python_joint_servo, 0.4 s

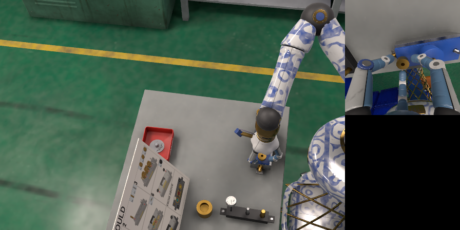R joints 51 61 73 135 -79 59 -154, 378 48 79, 0 0 -100, -65 -76 0, 43, tips 0 -29 147, 25 15 147, -25 15 147. Torso joints 581. Base. Camera 417 793 1558, 17 -50 -85, -98 -19 -9
arm.servo_j([0.897, 1.072, 1.273, 2.348, -1.379, 1.029, -2.688])
arm.gripper.move(0.043)
arm.move_thumb(0.000, -0.029, 0.147)
arm.move_index(0.025, 0.015, 0.147)
arm.move_middle(-0.025, 0.015, 0.147)
torso.move(0.581)
base.move(0.000, 0.000, 0.000)

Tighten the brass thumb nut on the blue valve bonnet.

arm.servo_j([0.900, 1.106, 1.275, 2.351, -1.412, 1.052, -2.939])
arm.move_index(0.025, 0.015, 0.146)
torso.move(0.583)
